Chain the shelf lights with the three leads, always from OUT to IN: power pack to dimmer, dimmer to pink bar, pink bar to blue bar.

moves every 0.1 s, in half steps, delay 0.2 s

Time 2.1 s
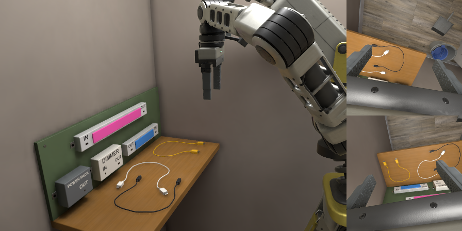C518 R549520537500600500465500406110e613499541 L526550455500600500466500406111e550509388

hold
B504500502
B515500507
B530500514
B543501520
B553501525
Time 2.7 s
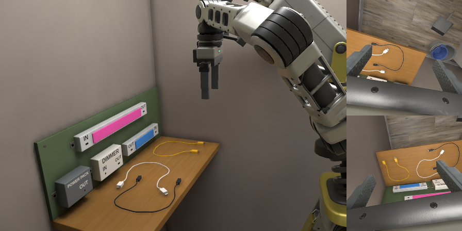C518 R543519538500600500467500405110e605499543 L521550455499600500467500405111e545509389

B558502528
R498500499 B559502528
B556501526
L501500498 B548501523
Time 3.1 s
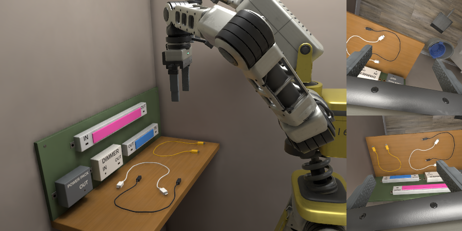C518 R512520538500600500475500403110e575499548 L497550454500600500475500403111e528509390

B537501518
B524500512
L504498500
R506498501
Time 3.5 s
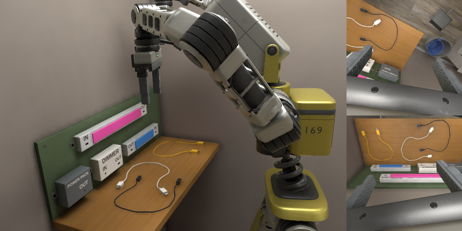C518 R491520537500600500481500402110e553499550 L481551452500600500481500402111e515509390

hold
hold
hold
hold
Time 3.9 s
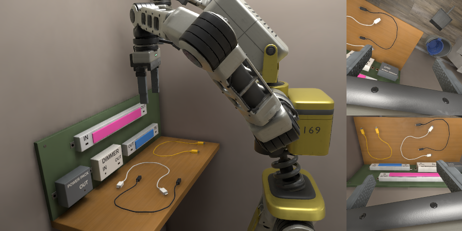C518 R492519537500600500481500402110e554499550 L482550452500600500481500402111e516509390

hold
hold
hold
L494518512500492496495
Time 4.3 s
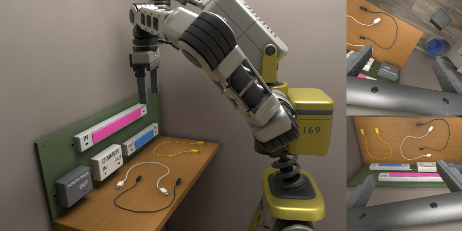C518 R492520537500600500481500402110e554499551 L482550452500600500481500402111e515509390

L488540528499480493486
L480564544497468487500
L475580557499460484489e458516555
L471594566501454480500e455524562
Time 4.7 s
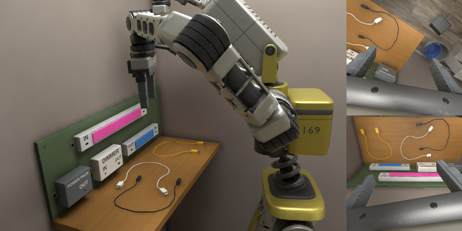C518 R492520537500600500481500402110e553499551 L479558458505600500494500400097e511511395

L469598570504450479489e450534562
L470600572506450480500e450544558
L470600572507450481490e453552552
L468602571510450480500e456558547
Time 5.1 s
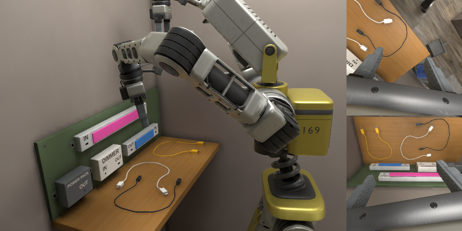C518 R491520537500600500481500402110e553499551 L473579472520598506530500405075e500518408

L468602571512448481489
L468602571513448484500
L468602571514448485489
L467602573518448487500
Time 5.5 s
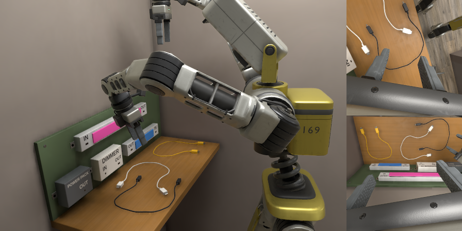C518 R491520537500600500481500402110e553499551 L467599486528594520560499420054e493528417

L467602573520448488490e473588522
L469598570519450489500
L472590564517454493495
L476570551513462496500
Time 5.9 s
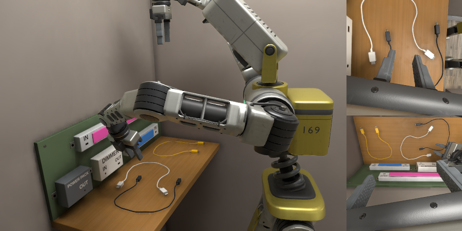C518 R491520537500600500481500402110e553499551 L459624503525586544588499452033e485550425

L482550536511474496500
L488524519507486499500
L496508507
hold
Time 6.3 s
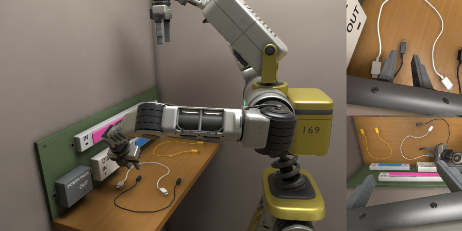C518 R491520537500600500481500402110e553499551 L456635511518582554596499471028e485560428

hold
L504514509500498500500
L509532518500496500500
L512548524499494502500
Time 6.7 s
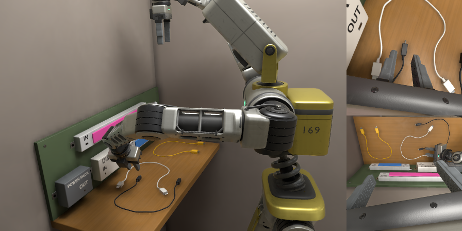C518 R492520537500600500481500402110e553499551 L456635512517582555596500471028e485560428

L510552525499492502500
L509546518
L506536510
L502522505
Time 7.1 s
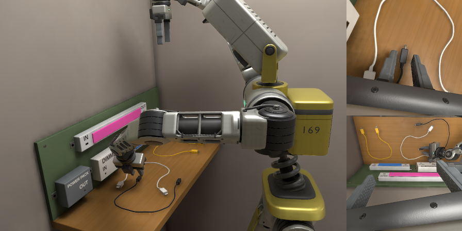C518 R492520537500600500481500402110e553499551 L458646517514582555597500475028e485566433

L501514503
hold
hold
L500498500502500501473
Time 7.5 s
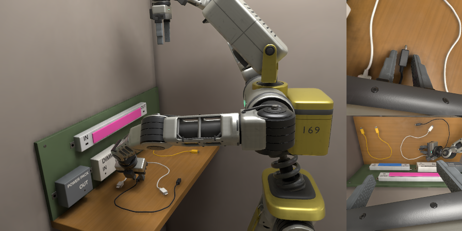C518 R491520537500600500481500402110e553499551 L459650518514582555597500475028e486570435

hold
L498500499
hold
hold
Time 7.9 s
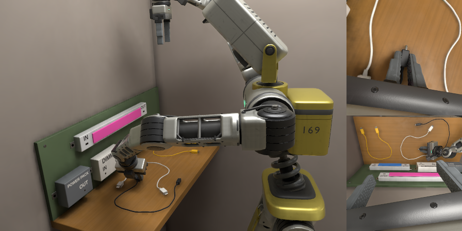C518 R492520537500600500481500402110e553499551 L458650518514582556597501475013e486570434

hold
L501476498500492500500
L498450495500482500500
L487434478500466500500
L477436457501454498500e502400465
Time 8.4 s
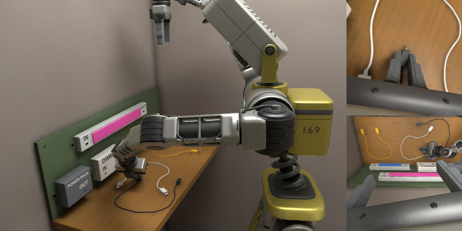C518 R491520537500600500481500402110e553499551 L459648518512582556597501478013e486568434

L466450440501446498500
L461470431500446500500
L466484438500456500500
L474492451500466500500
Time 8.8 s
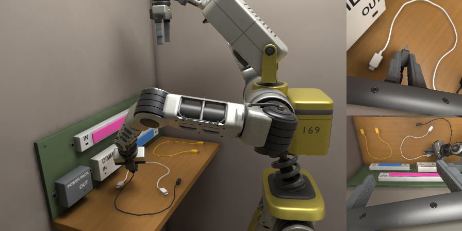C518 R492520537500600500481500402110e553499551 L453635507491581557599500515013e487545425

L476496459498470499500e507476490
L478498460498472499500e503488481
L478496460500472500500e499494475
L479496462500472500500e499496475
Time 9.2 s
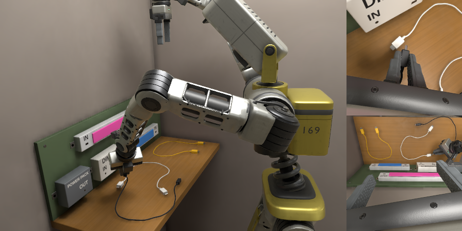C518 R492520537500600500481500402110e553499550 L447633496477582553592500540013e488539422

L478496464500474500500e500496478
L477498461500472500500e502496479
L471496451500464500500e499502466
L461496440500454500500e495520444
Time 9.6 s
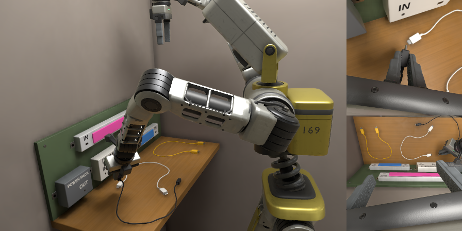C518 R491520537500600500481500402110e553499551 L442632488467582547582500557013e489538417

L448502440502448501500e490542441
L441514448502448501500e487558460
L444520469499458502500e487558486
L454524494499472502500e487552512
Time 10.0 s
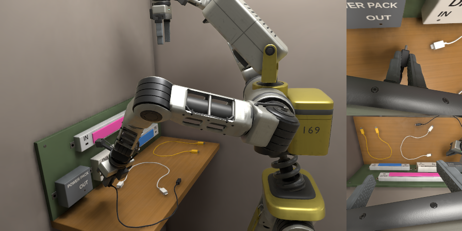C518 R492520537500600500481500402110e553499551 L433632476453581534558500581013e487545406

L470518505500486500500e492534516
L488508505e497516505
hold
hold
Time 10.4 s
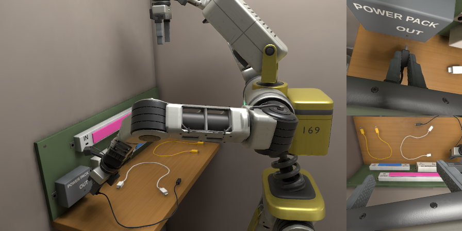C518 R491520537500600500481500402110e553499551 L425637474447581525543500590013e485553408

L495500502
L487502503e497514501
L486502506e498518499
L487502504500498500500e498520499
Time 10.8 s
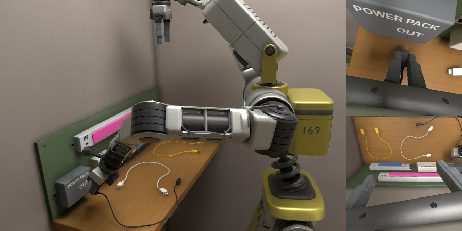C518 R492520537500600500481500402110e553499551 L424636474447581525543500590013e485555408

L487500507e499516502
L486498506e497516505
L485500508e499514506
L482500509e498516508
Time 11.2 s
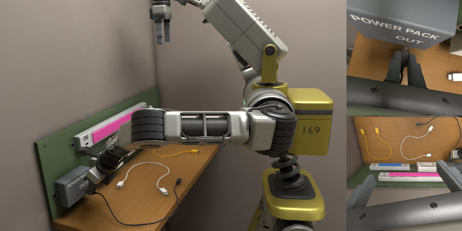C518 R492520537500600500481500402110e553499550 L421637476447581524542500591013e484558409

L480500508
L479500510
L483500507
hold
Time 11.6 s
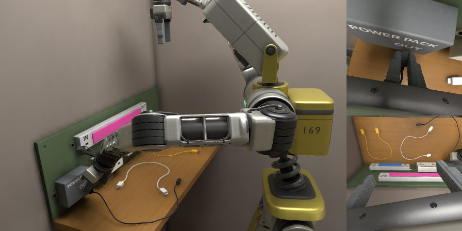C518 R492519537500600500481500402110e553499551 L419637477448582524542500591013e484561410

hold
L489500504
L496500500
L498500499
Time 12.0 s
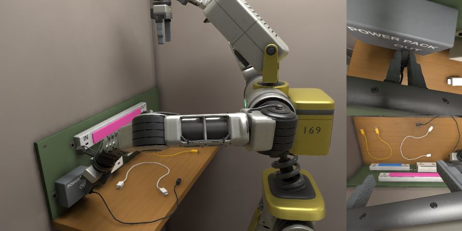C518 R492519537500600500481500402110e554499551 L419637477448582524542500591013e484561410

L501500498500500500500
hold
hold
hold
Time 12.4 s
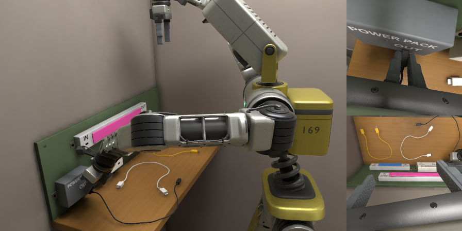C518 R491520537500600500481500402110e553499551 L419637477448582524542500591013e484560409

hold
L501500498500500500515
hold
hold
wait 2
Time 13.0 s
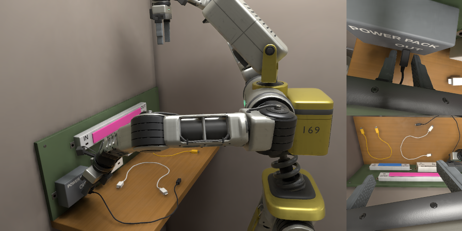C518 R491520537500600500481500402110e553499551 L419637476448582524542500591028e484560409

hold
L511482496500506500500
L527466496500516500500
L552456499500530500500
L579460509500544500500
L598478523500554500500e515474454
